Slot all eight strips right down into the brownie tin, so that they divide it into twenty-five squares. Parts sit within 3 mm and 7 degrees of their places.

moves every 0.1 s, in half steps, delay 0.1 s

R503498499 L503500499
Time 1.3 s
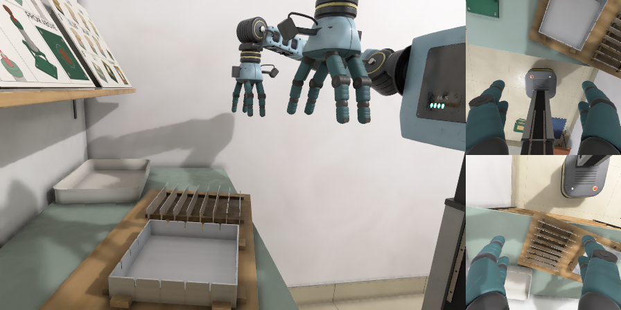C513 R510514459500600500533500406112t519434631i519566631m481566631r481434631e575469499 L535506359500600500467500594112t519566631i519434631m481434631r481566631e578463297

B504499498
B514495493
R501500498 B528490486
L494502498 B539485481
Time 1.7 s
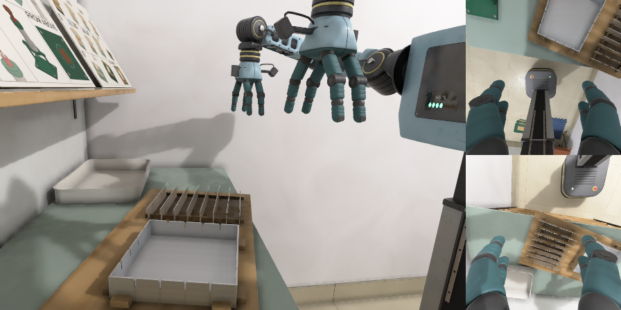C513 R509513460500600500532500405112t519434631i519566631m481566631r481434631e573470499 L532505361500600500468500595112t519566631i519434631m481434631r481566631e575463298

B544484479
B543484479
B535487482
L514494497 B523491488
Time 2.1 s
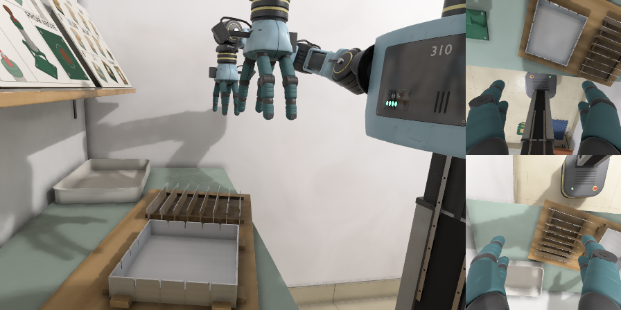C513 R492515468501600500526499403112t519434631i519566631m481566631r481434631e562470503 L509507368501600500474500597112t519566631i519434631m481434631r481566631e551463302

B509497495
hold
hold
hold
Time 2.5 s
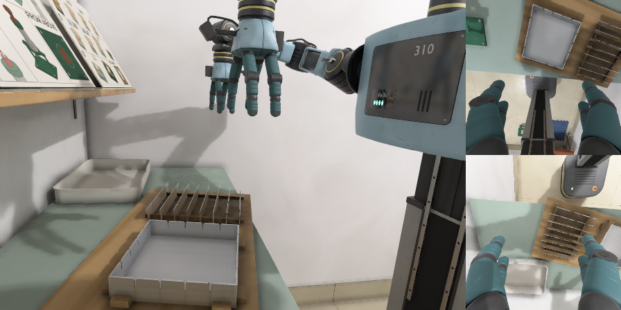C513 R490514470500600500525500403112t519434631i519566631m481566631r481434631e559469505 L506506370500600500475500597112t519566631i519434631m481434631r481566631e544463303

hold
hold
hold
hold
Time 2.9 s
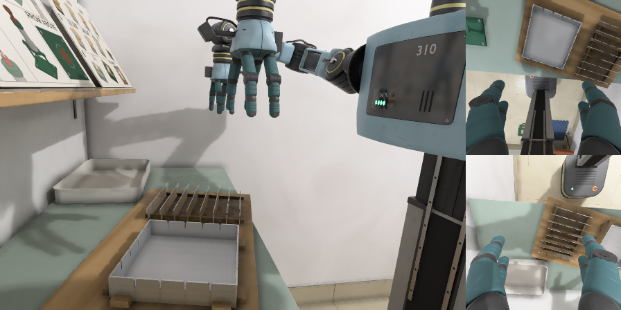C513 R490514471501600500525500403112t519434631i519566631m481566631r481434631e558470504 L506506369501600500475500597112t519566631i519434631m481434631r481566631e544463304

R508498496t500501500i500499500m500499500r500501500
R507506493500494500500t500512500i500488500m500488500r500512500 L505498496
R505518489500488500500 L504500493
R506530480500478500500t500511499i500489499m500489499r500511499 L506500487
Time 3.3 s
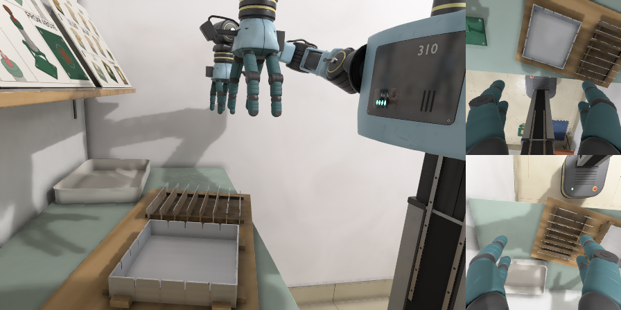C513 R491514470500600500526500403102t519441632i519560632m481560632r481440632e558469504 L506506369500600500475500597112t519566631i519434631m481434631r481566631e544463303

R510542471500472500500t500511499i500490499m500490499r500510499 L512500479
R513552463500464500500t500512500i500489500m500489500r500511500 L517500471
R515558457500458500500t500513500i500488500m500488500r500512500 L523500462
R514562454499456502500t500513500i500488500m500488500r500512500 L526500457
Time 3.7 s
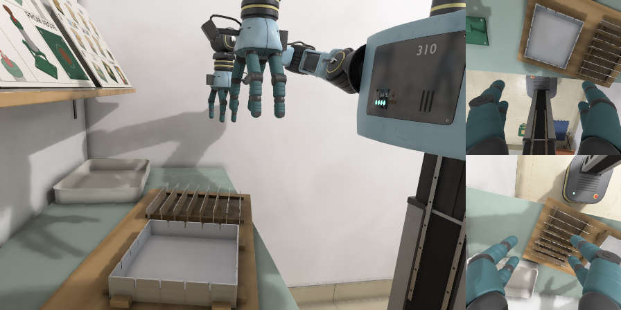C513 R492520467501600500538500407078t519454631i519548631m481548631r481452631e558471505 L507506367500600500475500597112t519566631i519434631m481434631r481566631e544463301

R514566454499454502500t500512500i500488500m500488500r500512500 L528498451
R514566454499454502500t500512500i500488500m500488500r500512500 L532498445
R514566454499454502500t500512500i500488500m500488500r500512500 L536498440
R515566452500454500500t500512500i500488500m500488500r500512500 L538500436
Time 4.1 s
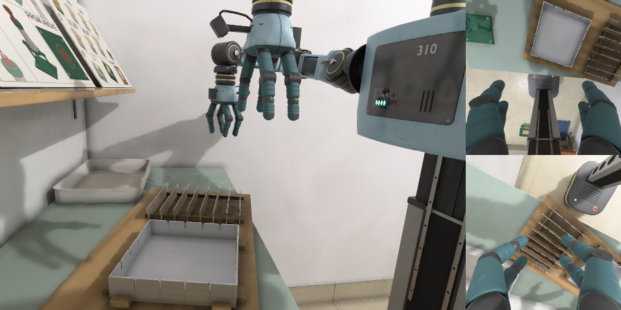C513 R493531459500600500561500421045t519471631i519533631m481533631r481467631e555475505 L512506359500600500475500597112t519566631i519434631m481434631r481566631e548464294

R515566452500454500500t500505500i500488500m500488500r500512500 L538500432
R515566452500454500500t500505500i500495500m500495500r500505500 L540500430
R514566454500454500500i500494500m500494500r500506500 L541500429
R514566454499454502500t500503499i500496499m500496499r500504499 L542500430
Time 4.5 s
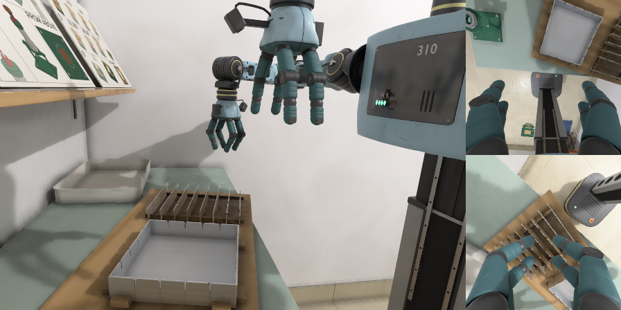C513 R495542452501600500579499438025t519481631i519522631m481522631r481478631e552485504 L517506349500600500475500597112t519566631i519434631m481434631r481566631e553465284

R514566454499454502500t500507497i500488496m500488496r500512496 L542500430
R515566452499452502500t500502500i500496499m500496499r500504499 L538498432
R515566452501452503500t500504499i500494498m500494498r500506498 L537498434
R515566452501454503500t500496502i500504502m500504502r500496502 L535498437
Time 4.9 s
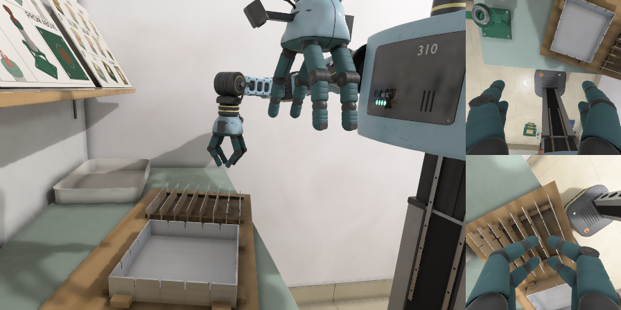C513 R497552445500600499592499460012t519485630i519514629m481514629r481486629e549496502 L523506338500600500475500597112t519566631i519434631m481434631r481566631e561467275

R514566454500454500500 L535500441
R512560457500458500500 L530500448
R511556462500462500500t500499500 L527500456
R511556469500468500500 L523500462e536502478
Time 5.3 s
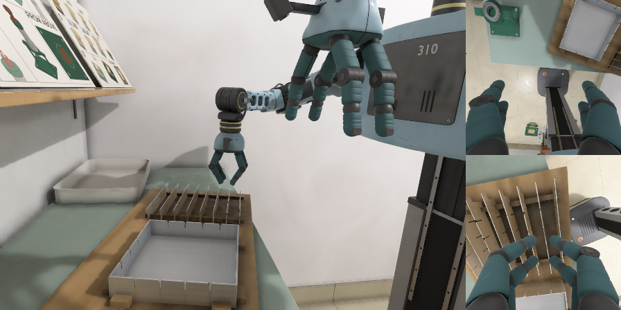C513 R499562438500600500598500483019t519482631i519517631m481517631r481483631e547505498 L528506329500600500475500597112t519566631i519434631m481434631r481566631e569469269

R508558477499476502500 L520500470
R506548484 L516498477
R504534493499492502500 L511498483
R504518498
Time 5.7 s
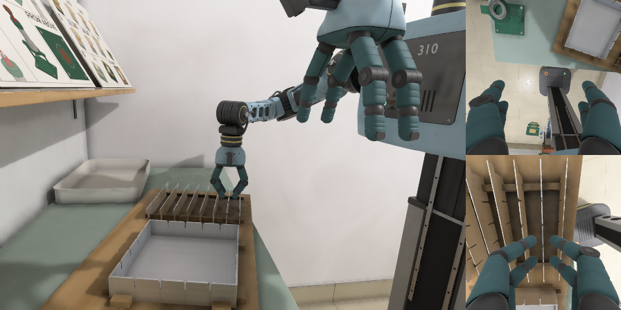C513 R499571434500600499600500495019t519482631i519517631m481517631r481482631e546511495 L530506325500600500475500597112t519566631i519434631m481434631r481566631e574469265

hold
hold
hold
L503500499
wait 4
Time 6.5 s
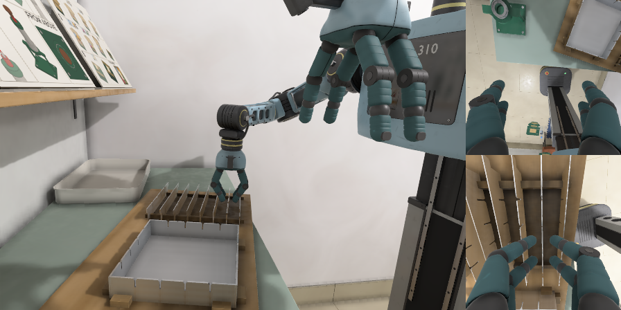C513 R500573434500600499600500496019t519482631i519517631m481517631r481482631e547512495 L531506324500600500475500597112t519566631i519434631m481434631r481566631e576470265

R503498499 L506498499
hold
hold
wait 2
R502512501t500505500i500495500m500495500r500505500
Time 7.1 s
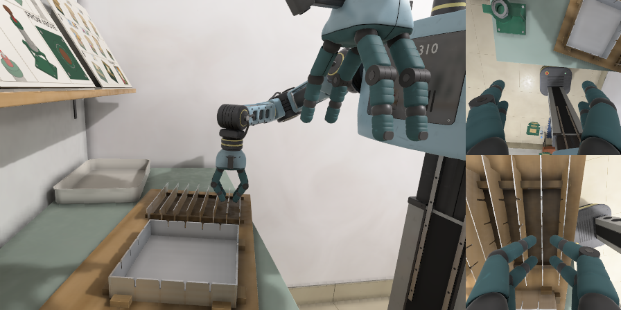C513 R500572434500600499600500496019t519482631i519517631m481517631r481482631e547512495 L531506324500600500475500597112t519566631i519434631m481434631r481566631e576470265

R500522500502500501500
R500528500t500505500i500495500m500495500r500505500
R501524498t500505500i500495500m500495500r500505500
R503516499t500505500i500495500m500495500r500505500
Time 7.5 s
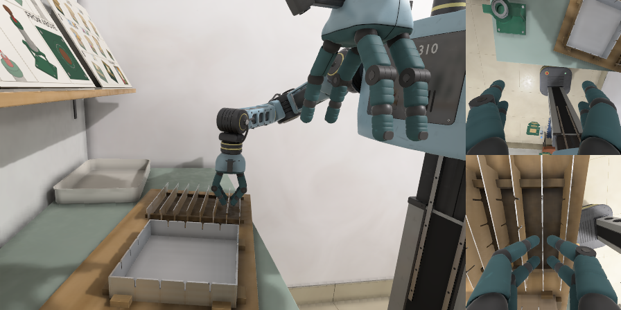C513 R499575434500600500600500496009t519488631i519513631m481513631r481487631e547513495 L531506324500600500475500597112t519566631i519434631m481434631r481566631e576470265

Rt500505500i500495500m500495500r500505500
Rt500505500i500495500m500495500r500505500
Rt500501500i500499500m500499500r500501500
Rt500508496i500487494m500487494r500513494
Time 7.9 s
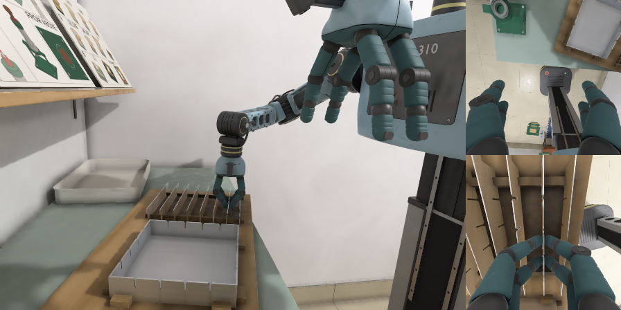C513 R500577434500600500600500496000t519493631i519508631m481508631r481492631e547514494 L531506324500600500475500597112t519566631i519434631m481434631r481566631e576470265

Rt500516491i500475485m500475485r500524485
Rt500521487i500469478m500469478r500531478
hold
R503488499t500519488
R503474499
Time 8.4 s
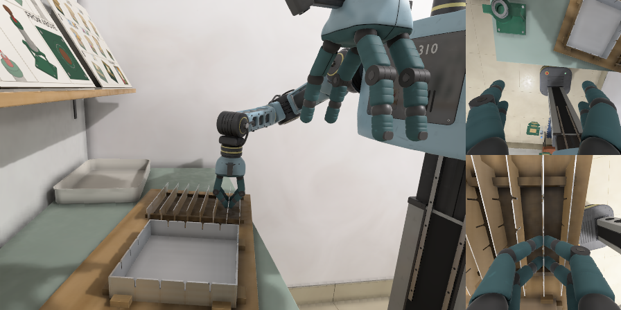C513 R500577434500600500600500496000t519495630i519506630m481506630r481495630e547514494 L531506324500600500475500597112t519566631i519434631m481434631r481566631e576470265

R503450499r500529480
R502432497
R499428483
R498436463501500498500
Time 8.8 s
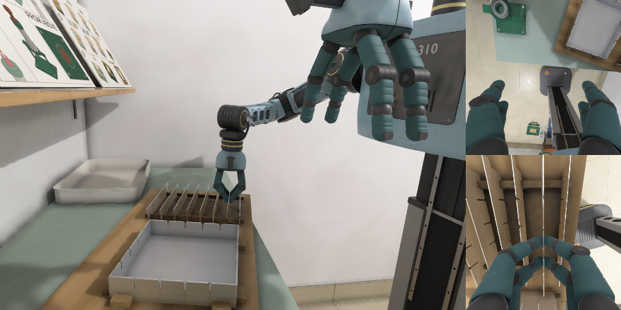C513 R500571434499600500600501496000t519495629i519506630m481505630r481495630e546512495 L531506324500600500475500597112t519566631i519434631m481434631r481566631e576470265

R496458435
R495476410503500499500
R493490385504500501500e432560404
R493494367504500501500e419538395
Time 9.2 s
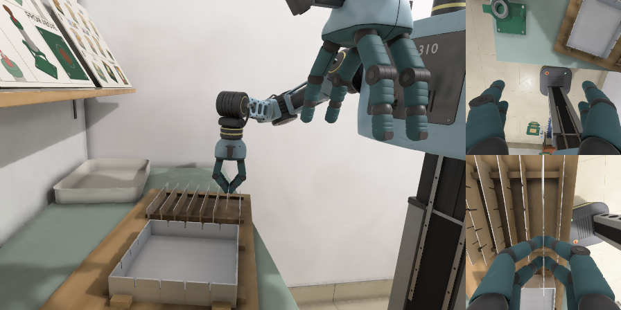C513 R499564427500600500600500496000t519495629i519506630m481505630r481495630e541516489 L531506324500600500475500597112t519566631i519434631m481434631r481566631e576470265

R492496357e409514388 L503500499
R492496355504500501500e411496385
R492496355e416486381
R492496357504500501500e428484374
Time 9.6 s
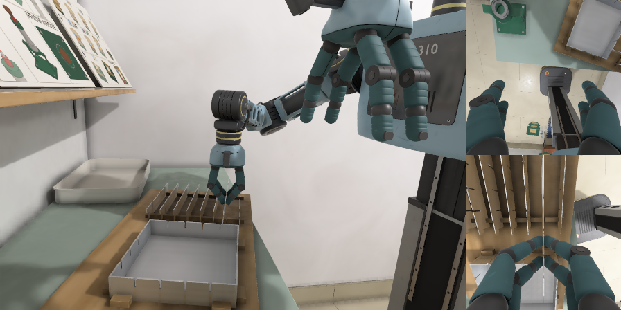C513 R497563409500600503600500496000t519495629i519506630m481505630r481495630e528521473 L531506324500600500475500597112t519566631i519434631m481434631r481566631e576470265

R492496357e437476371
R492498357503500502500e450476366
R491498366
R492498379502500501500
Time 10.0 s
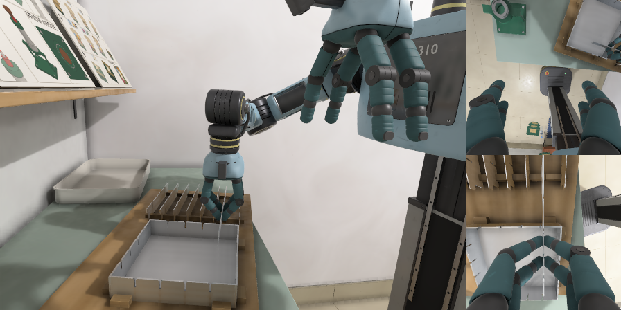C513 R496563386501600505600499496000t519495629i519506630m481505630r481495630e518518453 L531506324500600500475500597112t519566631i519434631m481434631r481566631e576470265

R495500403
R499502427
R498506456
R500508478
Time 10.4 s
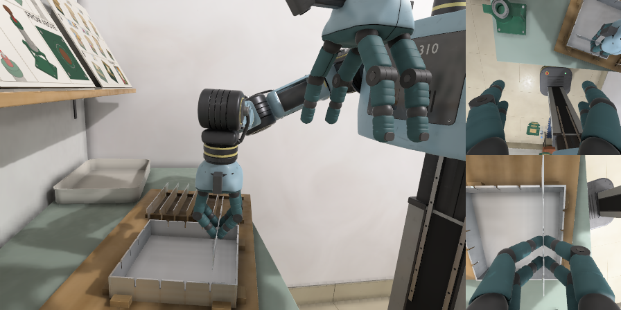C513 R494563367500600508600500496000t519495629i519506630m481505630r481495630e515515436 L531506323500600500475500597112t519566631i519434631m481434631r481566631e576470265

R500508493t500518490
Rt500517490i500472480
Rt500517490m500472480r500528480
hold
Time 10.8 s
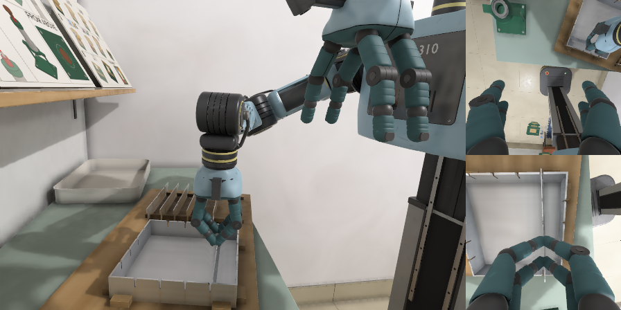C513 R494564364500600507600500496000t519496629i519504630m481504629r481496629e515515434 L531506323500600500475500597112t519566631i519434631m481434631r481566631e576470265

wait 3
Rt500512493i500477485m500478486r500521486
R502498504t500505497i500487492m500488493r500512493
Rt500499500i500497498m500498498r500503498
Rt500497501i500500499m500501499r500500499
Rr500500499
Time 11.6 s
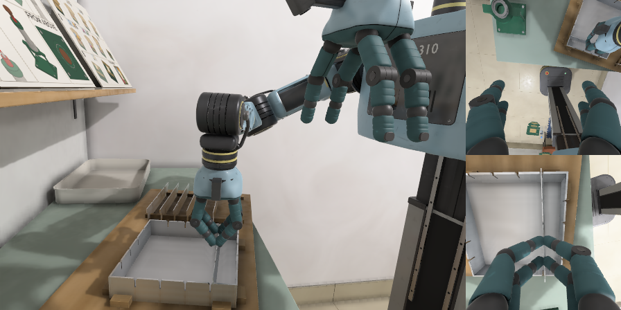C513 R494564364500600507600500496000t519494629i519507630m481506630r481494630e515516434 L531506323500600500475500597112t519566631i519434631m481434631r481566631e576470265

hold
Rt500499501i500500501m500501501r500499501
hold
R501500503501500498500t500501501i500499501m500500501
R497500505501504496500i500498501m500499501r500501501
R494502506500504493500t500503500i500498500m500498500r500502500
R497506505t500503498i500493496m500495497r500505497
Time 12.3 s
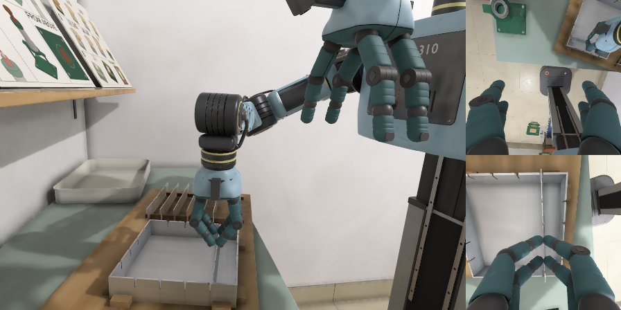C513 R494564364502600507600499495000t519492631i519507632m481508631r481492631e515516434 L531506323500600500475500597112t519566631i519434631m481434631r481566631e576470265

R498510503t500512494i500480489m500482490r500518490
R501514503i500481490
R502514501t500504498i500492496m500494497r500506497
R502516501t500501499i500497498m500498499r500501499
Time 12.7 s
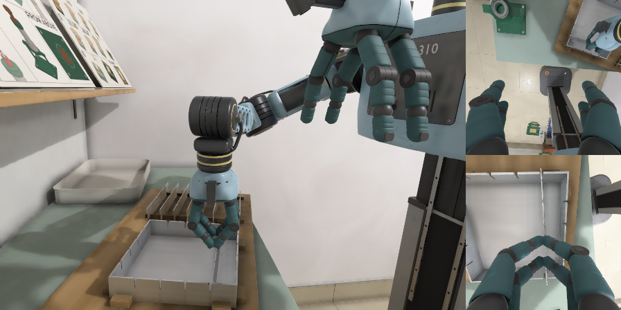C513 R493566365504600507600497494000t519494630i519505630m481506630r481495630e515516433 L531506323500600500475500597112t519566631i519434631m481434631r481566631e576470265

R503516502t500500499m500499499
R502516504i500497498r500502499
R502516504m500498499
R501514503i500497499
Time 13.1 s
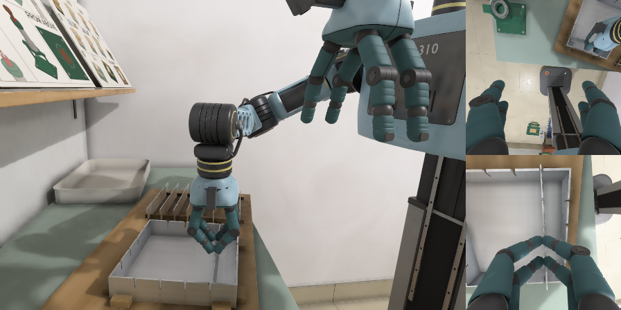C513 R493569365504600507600497494000t519492630i519505630m481507630r481493630e516517433 L531506323500600500475500597112t519566631i519434631m481434631r481566631e576470265

R500512500
R501510498t500502500
R502510497
R501512496
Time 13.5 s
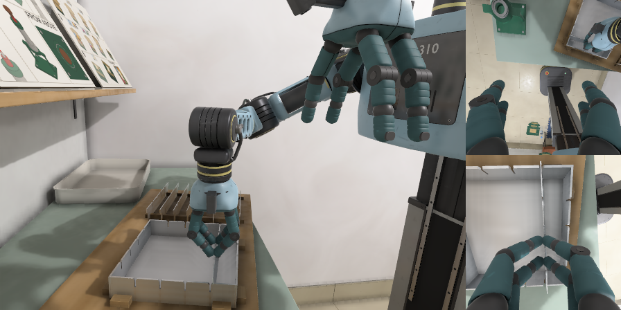C513 R493570364504600507600497494000t519492630i519506630m481507629r481493630e516517433 L531506324500600500475500597112t519566631i519434631m481434631r481566631e576470265

R499512497497500501500
R500510500494500501500
R502510504492500502500
R503510507490500501500
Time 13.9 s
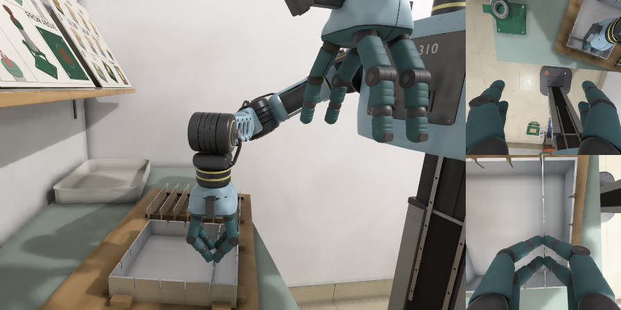C513 R493572364504600505600497494000t519493630i519506630m481507630r481493630e517518433 L531506323500600500475500597112t519566631i519434631m481434631r481566631e576470265

R502512508490500501500
R502514508
R500516507t500504498i500493497m500494498r500505498
R501520506r500506498
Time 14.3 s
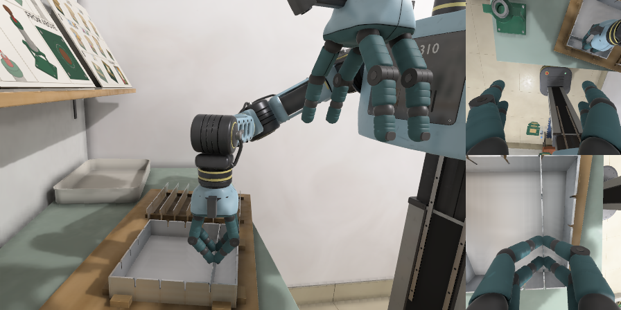C513 R493573364503600501600497495000t519493630i519505630m481506629r481494629e517519436 L531506323500600500475500597112t519566631i519434631m481434631r481566631e576470265

R501500503
Rt500504499r500506498
hold
hold
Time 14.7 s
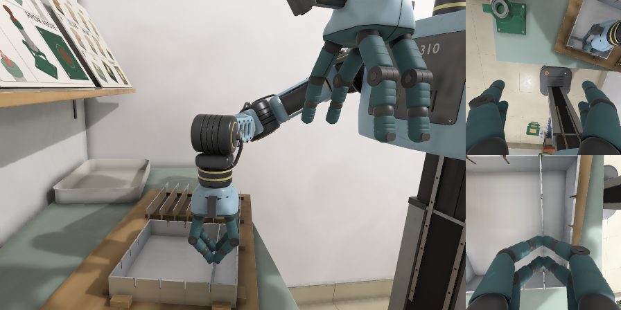C513 R493573364503600500600497494000t519494630i519505630m481505629r481495630e517519436 L531506323500600500475500597112t519566631i519434631m481434631r481566631e576470265

Rt500505499i500492497m500493498r500506498
hold
R499502504
R501498506503500499500
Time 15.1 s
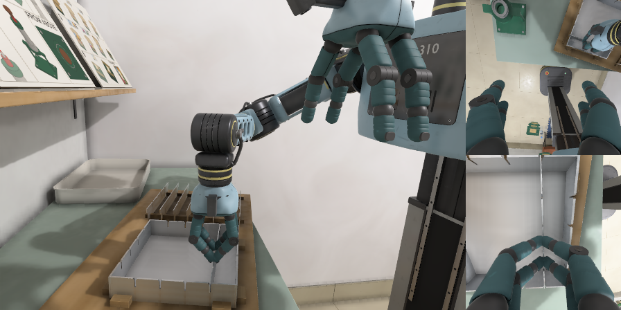C513 R493573364503600500600497494000t519495631i519502629m481504630r481496629e517519436 L531506323500600500475500597112t519566631i519434631m481434631r481566631e576470265

R501488506506502499500
R501482503510502499500r500506498
R501476503512500501500i500494498
R502478501510500499500t500506497i500492497m500492497r500508497
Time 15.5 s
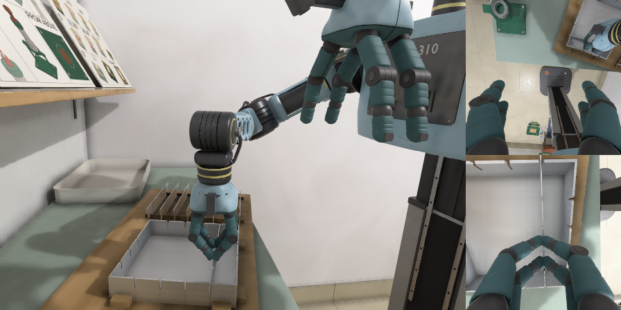C513 R493571365504600503600497494000t519494631i519503630m481505630r481495630e517518436 L531506323500600500475500597112t519566631i519434631m481434631r481566631e576470265

R503482502t500508497i500491496m500491496r500510496
Rt500509496i500489495m500489495r500511495
R502494501i500487494m500487494r500513494
Rt500511495i500486493m500486493r500514493
